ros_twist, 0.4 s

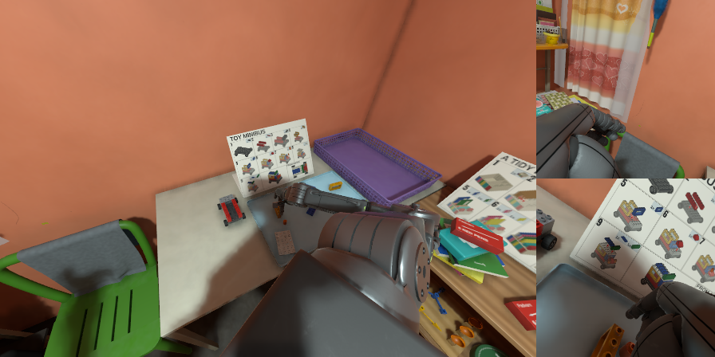R 383 -461 812, 12 7 -99, 82 -57 6, 53, tips 13 -7 104, 13 82 106, 5 36 62, -8 34 55, -18 33 50. L 427 344 1199, 35 -72 -60, -90 -43 -1, 81, tips 13 10 103, 18 -89 104, 3 -89 105, -11 -90 102, -24 -88 86. Base. Head -50 44. Camera 104 -63 1427, 47 -55 -69, -76 -65 0

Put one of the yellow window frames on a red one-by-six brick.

right_twist: {linear: {x: -0.001, y: 0.002, z: -0.046}, angular: {x: 0.00, y: 0.00, z: -0.02}}
right_gripper: {position: 0.042}
right_thumb: {thumb_x: 0.000, thumb_y: 0.008, thumb_z: 0.000}
right_index: {index_x: 0.000, index_y: 0.000, index_z: 0.000}
right_middle: {middle_x: 0.000, middle_y: 0.000, middle_z: 0.000}
right_ring: {ring_x: 0.000, ring_y: 0.000, ring_z: 0.000}
right_little: {little_x: 0.000, little_y: 0.000, little_z: 0.000}
left_twist: {linear: {x: 0.000, y: 0.000, z: 0.000}, angular: {x: 0.00, y: 0.00, z: 0.00}}
left_gripper: {position: 0.081}
left_thumb: {thumb_x: 0.000, thumb_y: 0.000, thumb_z: 0.000}
left_index: {index_x: 0.000, index_y: 0.000, index_z: 0.000}
left_middle: {middle_x: 0.000, middle_y: 0.000, middle_z: 0.000}
left_ring: {ring_x: 0.000, ring_y: 0.000, ring_z: 0.000}
left_little: {little_x: 0.000, little_y: 0.000, little_z: 0.000}
cmd_vel: {linear: {x: 0.000, y: 0.000}, angular: {z: 0.000}}
head: {pan: 0.00, tilt: 0.00}
